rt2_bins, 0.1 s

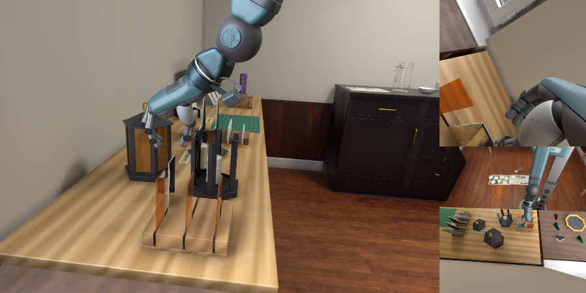R -2 645 932, 29 19 -94, -50 87 2, 32, tips 15 23 124, 21 70 125, 4 70 125. Base. Camera -470 300 1123, 85 42 -33, 46 -89 5

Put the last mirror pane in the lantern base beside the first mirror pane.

0 128 128 128 128 128 129 168 128 128 128 128 128 128 128 128 128 121 128 125
